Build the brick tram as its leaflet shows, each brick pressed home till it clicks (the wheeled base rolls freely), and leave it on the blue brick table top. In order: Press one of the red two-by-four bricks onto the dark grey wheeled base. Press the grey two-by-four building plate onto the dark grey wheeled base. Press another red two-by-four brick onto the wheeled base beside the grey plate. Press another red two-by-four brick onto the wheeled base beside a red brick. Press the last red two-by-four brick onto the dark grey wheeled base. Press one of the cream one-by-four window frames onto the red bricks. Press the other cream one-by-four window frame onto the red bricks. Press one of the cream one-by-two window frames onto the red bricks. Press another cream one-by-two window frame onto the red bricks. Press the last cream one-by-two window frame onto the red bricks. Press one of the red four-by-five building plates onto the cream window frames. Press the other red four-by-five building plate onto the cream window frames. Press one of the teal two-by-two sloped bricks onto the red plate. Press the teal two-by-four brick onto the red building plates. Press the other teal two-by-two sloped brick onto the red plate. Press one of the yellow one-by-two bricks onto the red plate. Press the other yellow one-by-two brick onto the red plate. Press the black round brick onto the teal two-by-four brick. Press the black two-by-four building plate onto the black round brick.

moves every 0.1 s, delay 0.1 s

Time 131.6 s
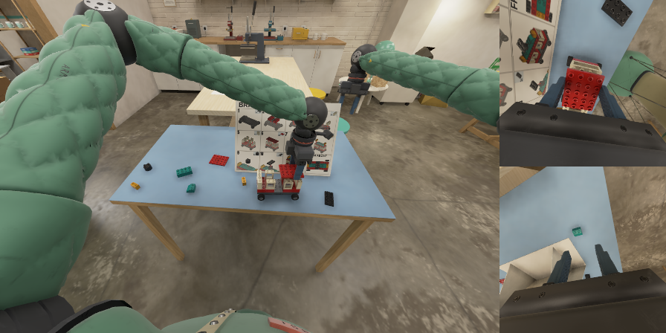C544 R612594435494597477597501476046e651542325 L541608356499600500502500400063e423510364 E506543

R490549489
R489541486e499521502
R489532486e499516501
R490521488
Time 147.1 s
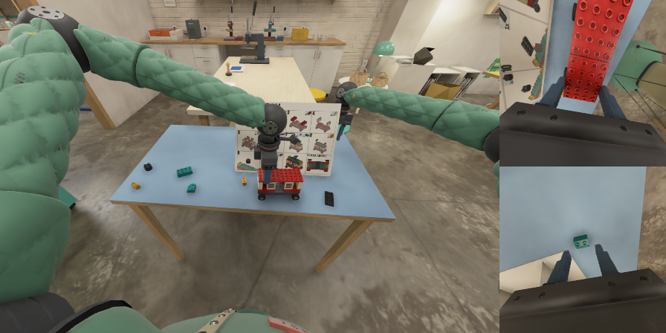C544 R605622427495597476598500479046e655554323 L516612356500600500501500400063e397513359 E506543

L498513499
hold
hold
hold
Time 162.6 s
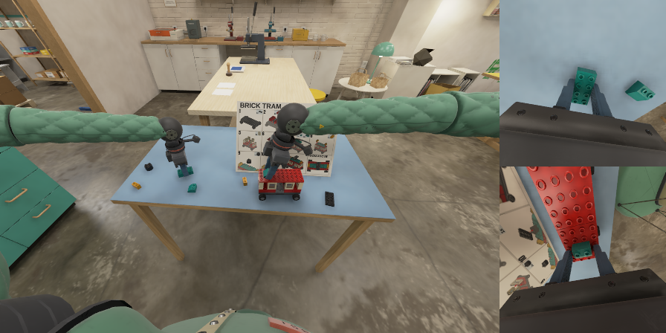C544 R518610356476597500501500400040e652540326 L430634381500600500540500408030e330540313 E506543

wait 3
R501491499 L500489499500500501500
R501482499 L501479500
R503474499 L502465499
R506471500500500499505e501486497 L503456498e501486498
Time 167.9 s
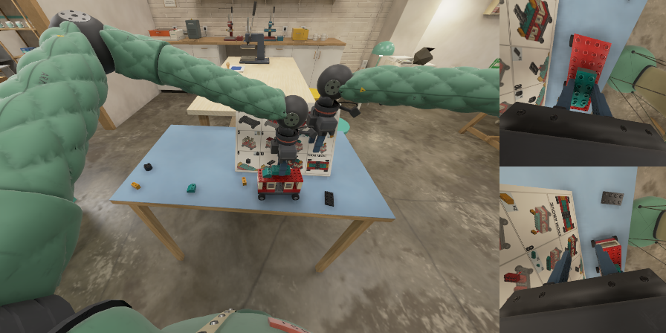C544 R559593373500600500502500400045e666529307 L529607356500600499500499400030e409514363 E506543

L498504499
L499503499
L499502499
hold
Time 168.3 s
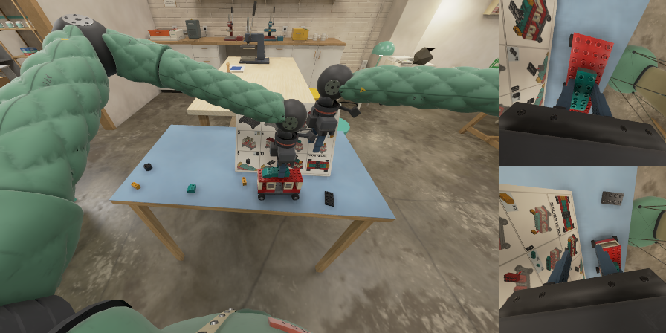C544 R559593373500600500502500400045e666529307 L529609356500600500500500400030e409516364 E506543

hold
hold
L499507499
L499513499
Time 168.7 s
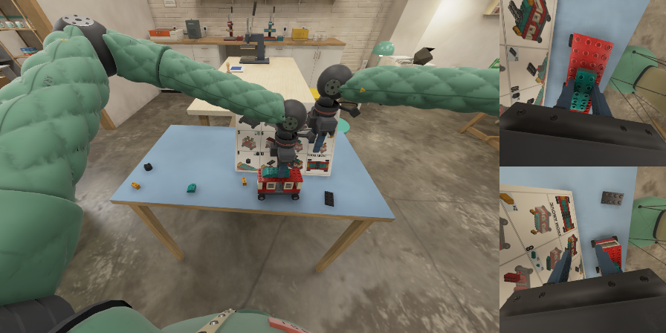C544 R559593373500600500502500400045e666529307 L529609356500600500500500400030e409516364 E506543

L498513499e505507503
Le504507503
hold
hold
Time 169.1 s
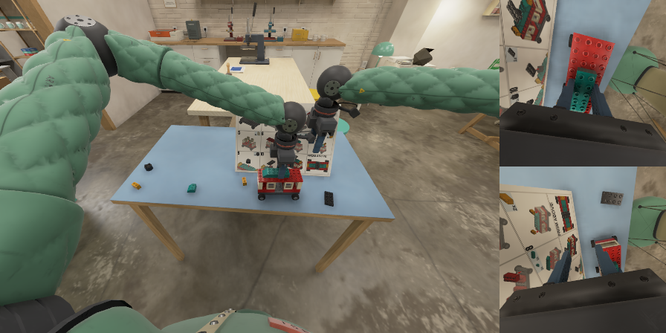C544 R559593373500600500502500400045e666529308 L529611356500600500500500400030e409516364 E506543

hold
L498505499
L498500499500500501510
L499499499
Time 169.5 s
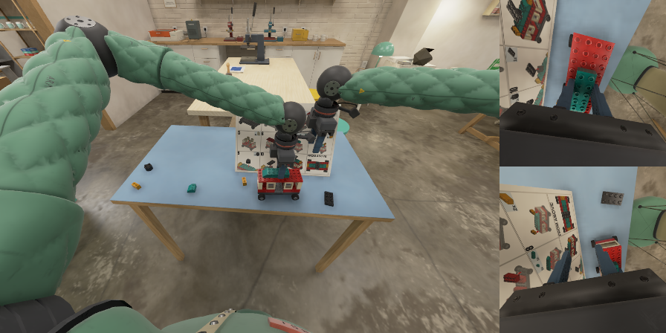C544 R559594373500600500502500400045e666529308 L529610356500600500500500400030e409517364 E506543

hold
hold
L498496499
L499490499
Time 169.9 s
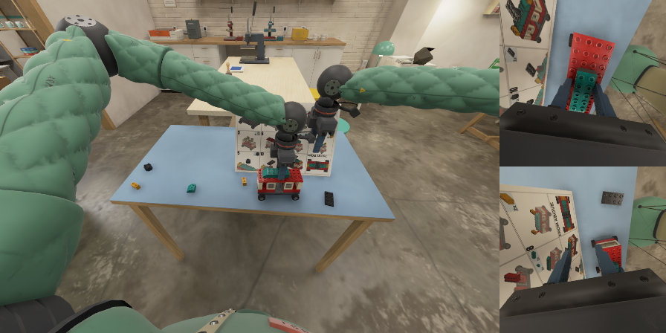C544 R559593373500600500502500400045e666529307 L529610356499600500500500400040e409516364 E506543

L498484499
L494481499
L486480500500499500505
L472483500500497500500e472495490
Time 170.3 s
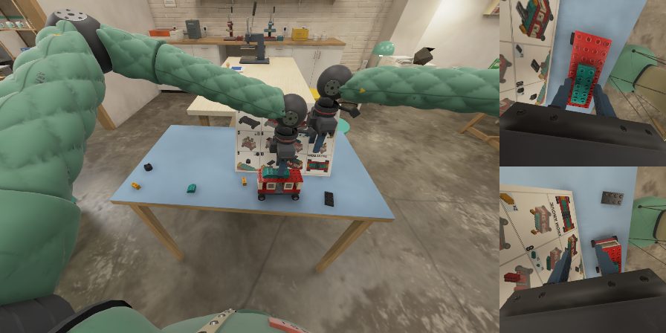C544 R559593373500600500502500400045e666529307 L527605356499600500500500400040e407514363 E506543

R497498499 L458486501500494499500e458495484
R490496498 L446491501500492499500
R481493497 L440494502500490500500
R464493495 L439498501500489501500e444508475
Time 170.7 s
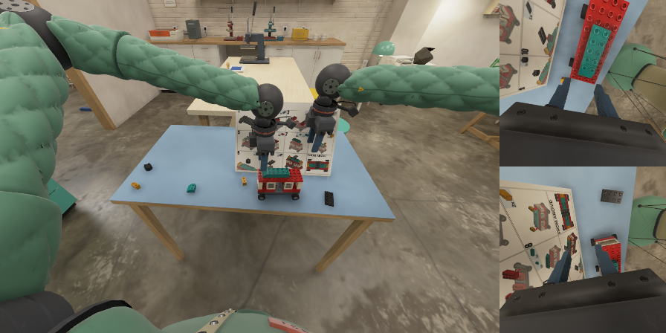C544 R557592372500600500502500400045e665528308 L509599357500600500509500400045e390511356 E506543

R449494494e467492535 L439498502500487501500e444507471
R439496492e458491541 L438499502500486500500e444509467
R437497491e455493540 L439499501500486500500e445512465
R437499491e452496540 L440499501500486501500e448514463
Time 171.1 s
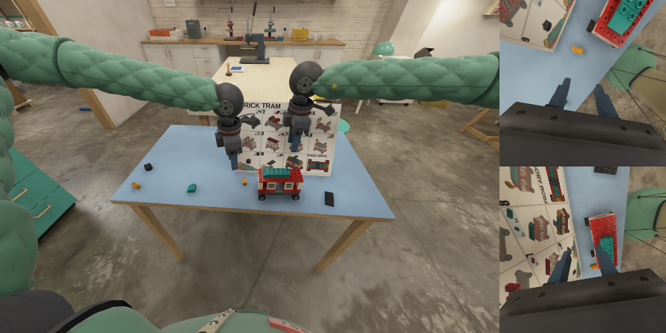C544 R536591370500600500502500400045e654524320 L484599358500600500528500404045e365514342 E506543

R436499491e449496539 L439498502500485501500e449516459
R438499491e448497536 L440499501500484501500e452518457
R436499490e444498535 L440498501500483500500e454521454
R437498491e443499532 L440498501500484500500e457521452
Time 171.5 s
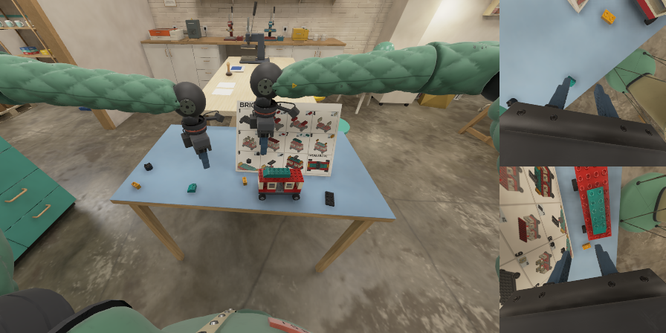C544 R510590366501600500502500400045e634521335 L458599359500600500549500413045e343519323 E506543

R437499491e442500529 L440498502500484501500e461522452
R438499491e441501526 L441499502500485501500e465524453
R438499491e439501523 L441499502500485501500e468527452
R439498491e439502520 L441498501500485501500e472527452
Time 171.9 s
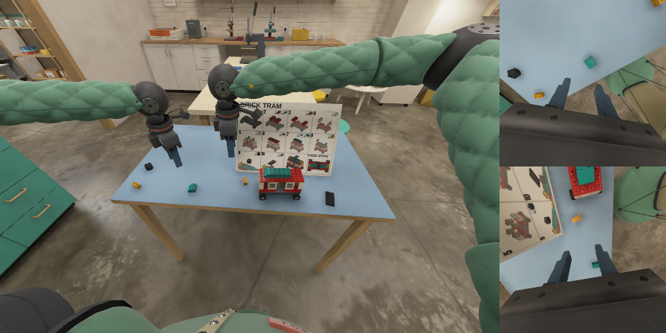C544 R483591363501600500502500400045e610519347 L433599360501600500568500426045e325529301 E506543

R441499491e441503517 L442498501500486501500e477527453
R449499492e447504513 L446499501500488501500e481525459
R457500493e454505510 L450501501500490501500e486523463
R465506494e461509508 L457505501500491501500
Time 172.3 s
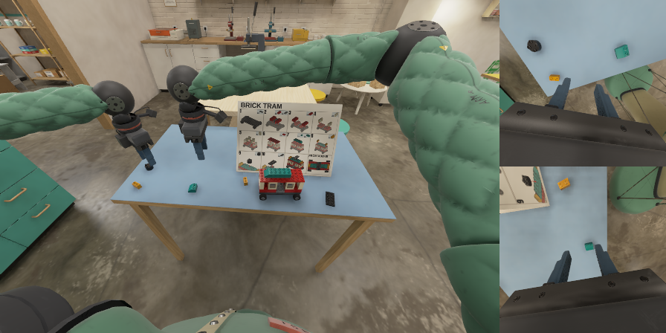C544 R460591360501600500502500400045e587518354 L410600361501600500580499441045e315541280 E506543

R470513495e465512507 L463508501501492501500
R476522496e470517507 L468514501501494501500
R482528496e475519506 L471518501500495501500
R488538496 L476522500500495500500
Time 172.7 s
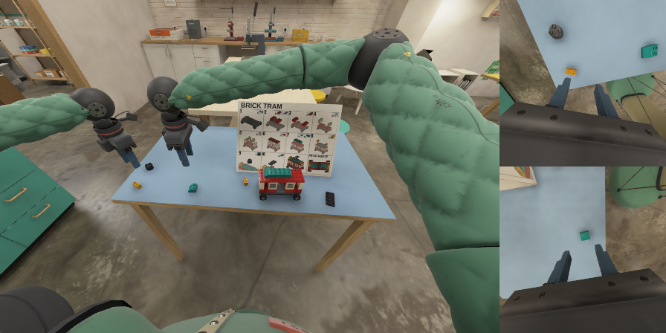C544 R448598359501600500502500400045e573521357 L394605362500600500586500449045e311549268 E506543

R491544498 L482524500500496500500
R495543498 L489527500
R499537498 L493527499500499501500
R501525499 L497520499
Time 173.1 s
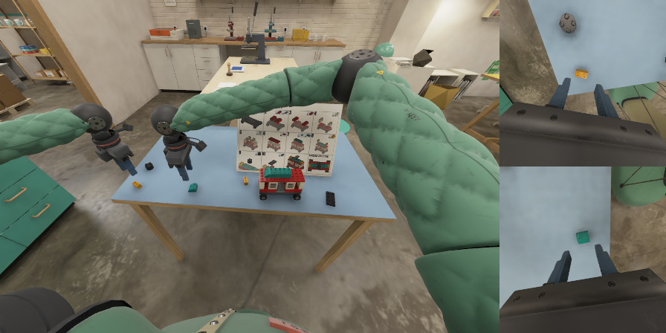C544 R444616358500600500502500400045e567530359 L387616362500600500588500453045e310554262 E506543

R501515499 L499512499
R500506499 L501505499
hold
hold
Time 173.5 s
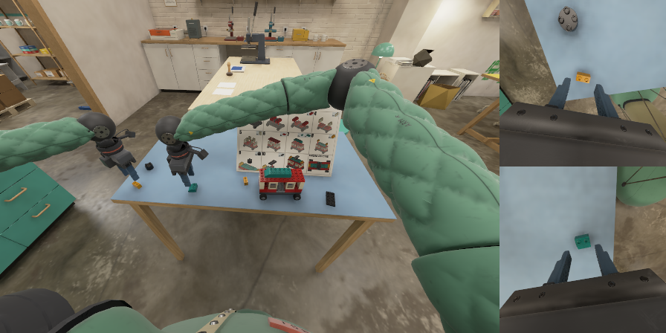C544 R444622358500600500502500400045e566535359 L386621362500600500589500454045e310554262 E506543

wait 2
R502498499
R503498498 L502498498
R503498498 L503498498
R502499499
hold
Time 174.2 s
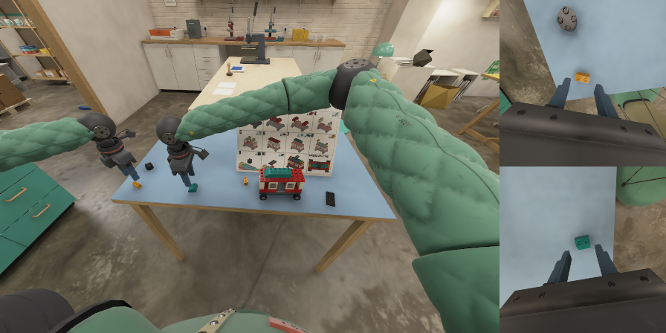C544 R445622358500600500502500400045e567535359 L386621362500600500589500454045e310554262 E506543

R501499499 L501498499
hold
R501502499
R501509499
R500517499
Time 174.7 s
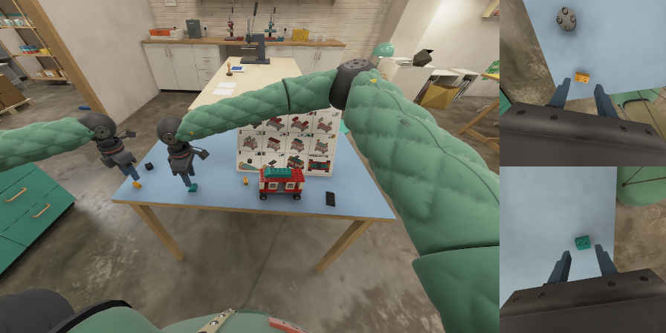C544 R445622358500600500502500400045e567535359 L387621362500600500589500454045e310554262 E506543

R500523499
R500521499
R501515499
R501507499
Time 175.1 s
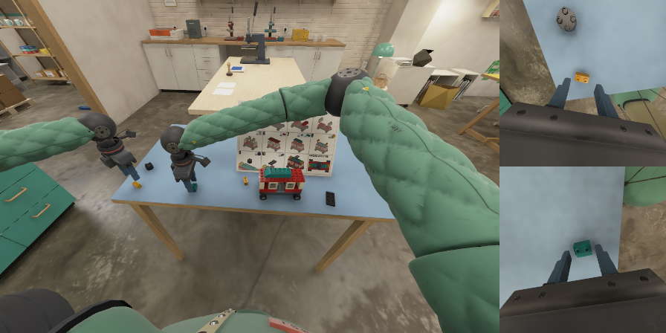C544 R444631358500600500502500400045e566541360 L387621362500600500589500454045e310554262 E506543

hold
hold
R501498499500500500475
hold
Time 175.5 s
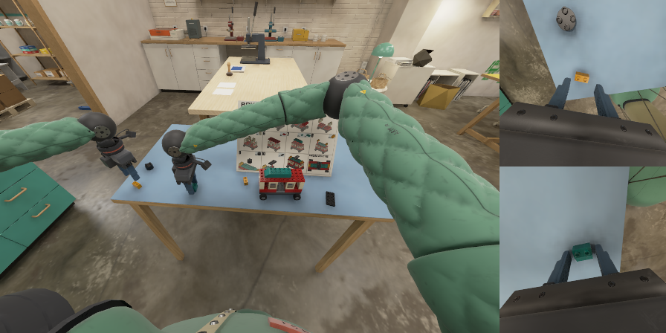C544 R445634358500600500502500400045e566542360 L387621362500600500589500454045e310554262 E506543

hold
hold
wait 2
R500490499
R500479499
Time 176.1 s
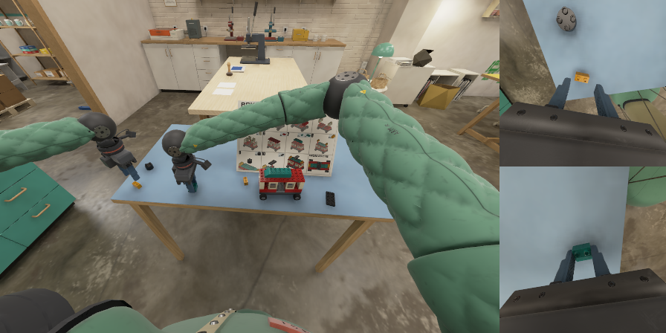C544 R445634358500600500502500400030e566542360 L387621362500600500589500454045e310554262 E506543

R502464499e500482498
R504456499500501501500e504477497
R507455499500508501500
R512460499500515500500
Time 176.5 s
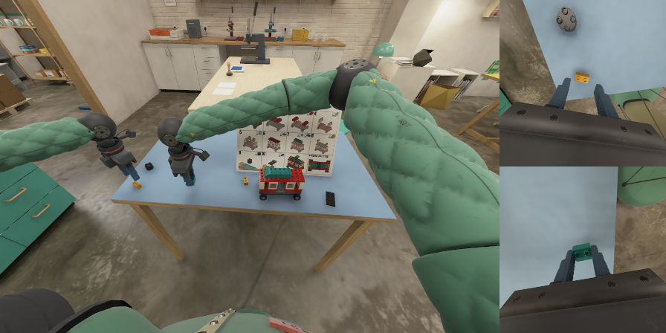C544 R445621358500600500502500400030e568534359 L387621362500600500589500454045e310554262 E506543

R516465499500520500500
R520470499499523500500
R526474499499526500500
R532478499500529500500
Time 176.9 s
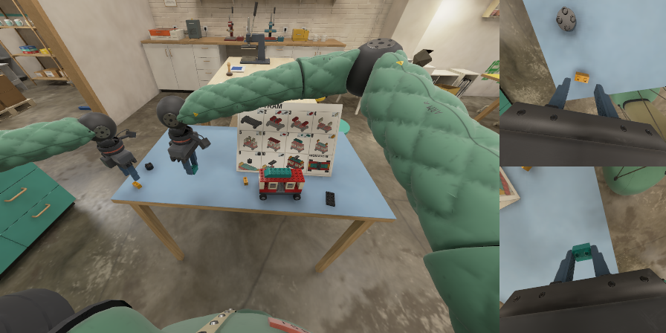C544 R451606358499600500475500403030e575524357 L387621362500600500589500454045e310554262 E506543

R536484498500532500500
R539489497499535499500e530485491
R541492498499538499500
R540496498500540500500
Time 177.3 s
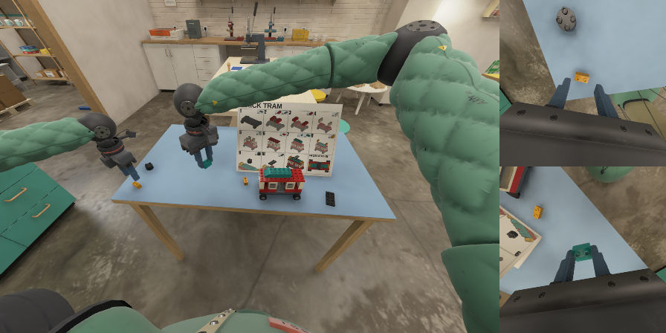C544 R465599358499600500434500425030e589517353 L386621362500600500589500454045e310554262 E506543

R541498499500541500500
R540498499500540500500
R540499499500540500500
R538499498500539499500e527491487
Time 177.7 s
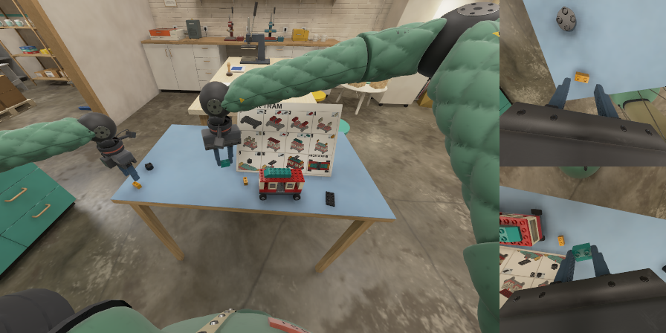C544 R482599358499600500403499474030e604511347 L386621362500600500589500454045e310554262 E506543

R539499498499540499500e527489485
R539498498500540500500e526490484
R540499498500541500500e529492483
R540498498500540500500e529493482
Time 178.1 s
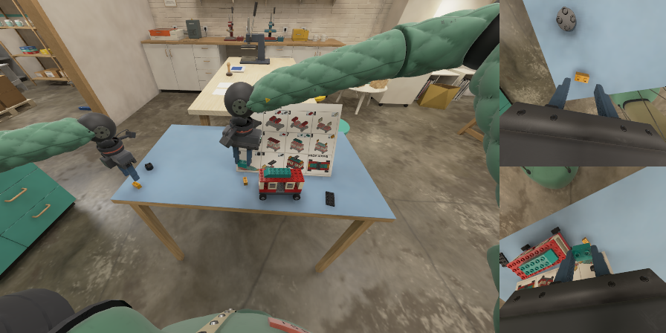C544 R498599357500600500405500532030e618506340 L386621362500600500589500454045e310554262 E506543

R542499498499540500500e528495481
R544499499500540500500e531494478
R547499499500540500500
R548499498500539499500
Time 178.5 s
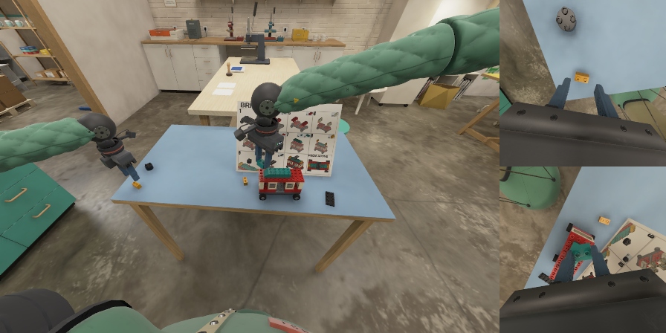C544 R515599357499600500439499579030e632502330 L386621362500600500589500454045e309554262 E506543

R549500498499536499500
R547501498500531500500e531502474
R538504498500522500500e525503479
R527505498500513500500e517505487
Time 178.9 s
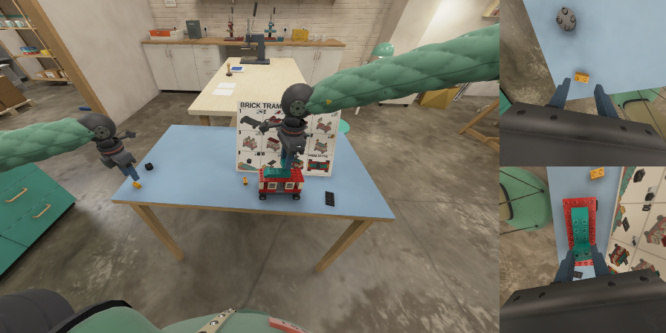C544 R535599357499600500487500599030e648502318 L386621362500600500589500454045e309554262 E506543

R515507499500506499500
R506508499
R501505499
hold
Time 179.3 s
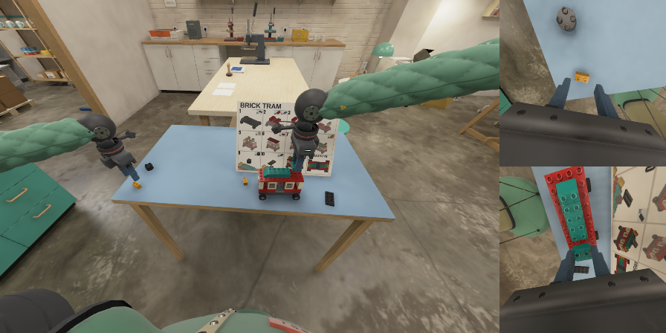C544 R542603357500600500500500600030e652503314 L385621362500600500589500454045e309555262 E506543

hold
hold
hold
hold
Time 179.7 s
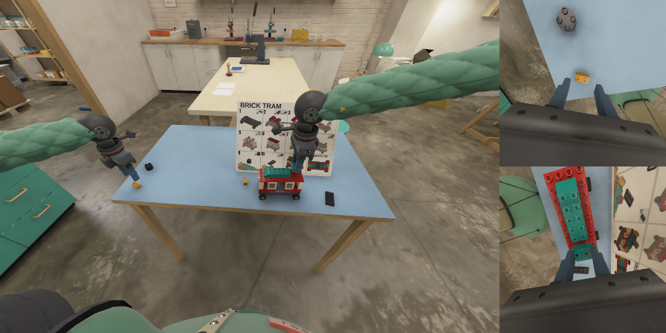C544 R542603357500600500499500600030e653504314 L386621362500600500589500454045e309555262 E506543

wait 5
R500504498
R499509498
R498510498
R498509499500501501500
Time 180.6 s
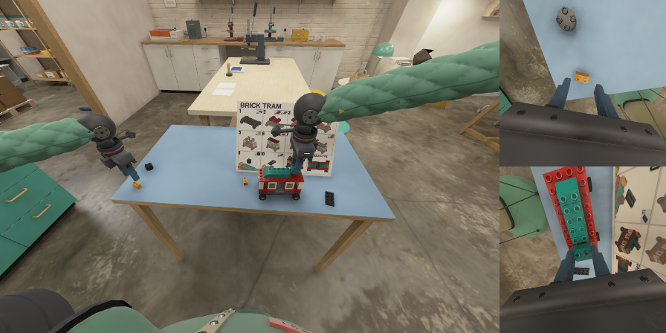C544 R542605357500600500499500600030e652505315 L386621362500600500589500454045e309555262 E506543

R500507499
R501504499
R501502499
R500503499
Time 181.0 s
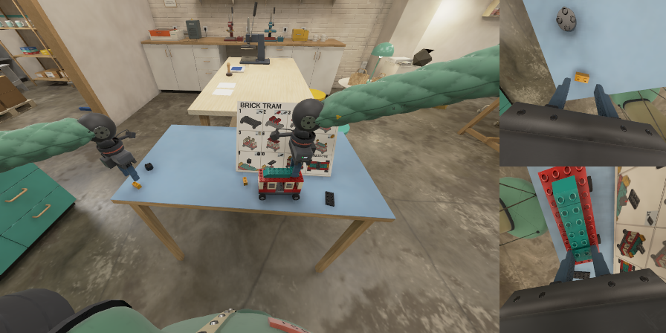C544 R541609356499600500500500600030e652506316 L386621362500600500589500454045e309555262 E506543

R501505499
R501509499
hold
hold
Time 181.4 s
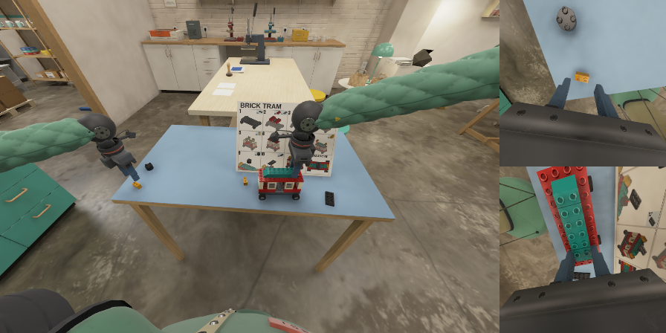C544 R541610357499600500500500600030e652507317 L386621362500600500589500454045e309555263 E506543

hold
hold
hold
R502503499 L500505499
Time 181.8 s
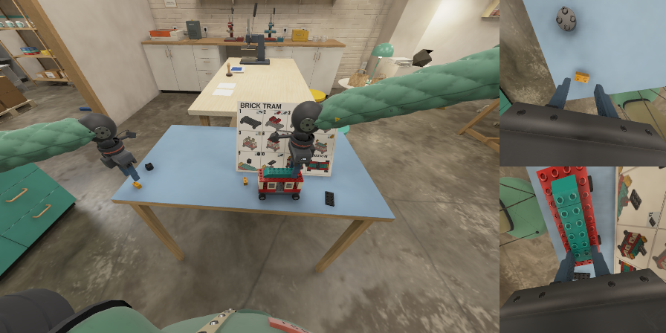C544 R541610357499600500500500600030e652507317 L386622362500600500589500454045e309554263 E506543

R502500499 L500513498
L499520498
L499523497500499499500
L500518498
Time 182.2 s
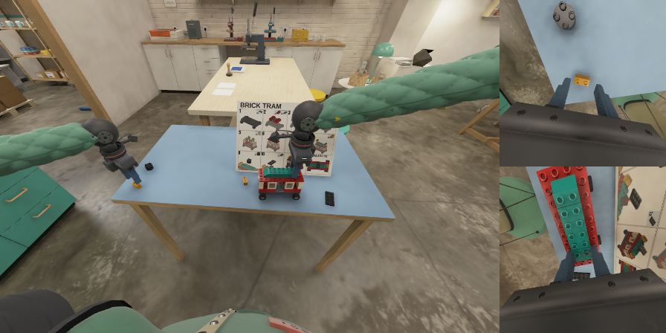C544 R541610357499600500500500600030e652507317 L385627362499600500589500454045e309555263 E506543

L500512498
hold
L501500499
hold
